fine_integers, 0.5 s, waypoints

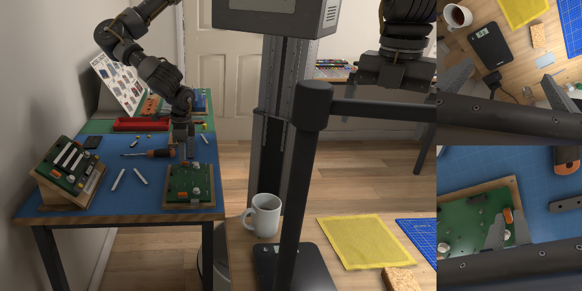R 318 -154 62, 0 0 -100, -80 -61 0, 16. L 399 413 363, 0 0 -100, 0 100 0, 110. Camera 998 479 590, -72 -51 -47, -59 81 2
31791,-15403,6231,-28132,13931,17,1576,39866,41282,36252,5,-31409,12,11000

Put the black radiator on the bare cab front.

33615,-27303,6623,-24572,19613,21,5576,39834,41242,36273,18,-31412,2,11000
